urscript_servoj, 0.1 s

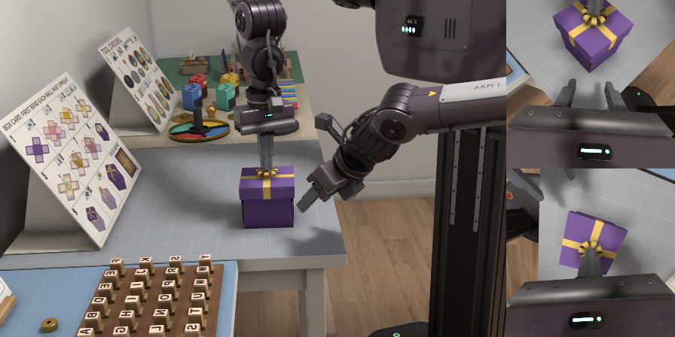R joints 113 51 -126 126 -69 1 95, 369 -210 121, 1 -1 -100, 91 -41 1, 0. L joints 70 34 -98 110 -37 -6 62, 369 -84 76, -2 -67 -74, -100 3 0, 50. Torso joints 743. Base. Camera 1161 620 568, -63 -69 -37, -72 69 -6
servoj([1.9725, 0.8937, -2.1907, 2.2064, -1.1957, 0.0185, 1.6577]) # right
rq_move(255) # right
servoj([1.2151, 0.5952, -1.7119, 1.9191, -0.6426, -0.1023, 1.0908]) # left
rq_move(138) # left
set_torso([0.743])
set_base([0.000, 0.000, 0.0000])

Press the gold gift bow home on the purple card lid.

servoj([1.9576, 0.8988, -2.1992, 2.2037, -1.1820, 0.0061, 1.6500]) # right
servoj([1.2192, 0.5949, -1.7088, 1.9211, -0.6475, -0.1008, 1.0964]) # left
set_torso([0.742])
set_base([0.000, 0.000, 0.0005])
